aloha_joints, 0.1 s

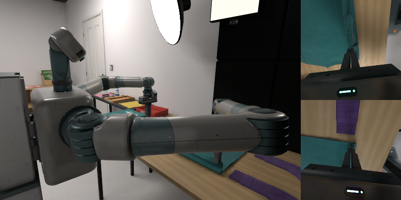R joints 98 47 -101 98 -85 84 -43, 628 -291 59, 0 0 -100, -100 -7 0, 5. L joints 98 43 -92 102 97 -92 -27, 605 235 117, 0 0 -100, -100 -7 0, 4. Torso joints 577. Base. Camera -56 -675 512, 58 78 -22, 80 -60 0
[1.716, 0.752, -1.601, 1.788, 1.688, -1.612, -0.464, 0.03, 1.710, 0.813, -1.757, 1.706, -1.486, 1.475, -0.756, 0.04, 0.577, 0.000, 0.000, 0.000]

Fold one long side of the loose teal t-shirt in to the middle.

[1.704, 0.716, -1.620, 1.686, 1.669, -1.593, -0.533, 0.04, 1.700, 0.790, -1.756, 1.659, -1.489, 1.470, -0.781, 0.05, 0.577, 0.000, 0.000, 0.000]
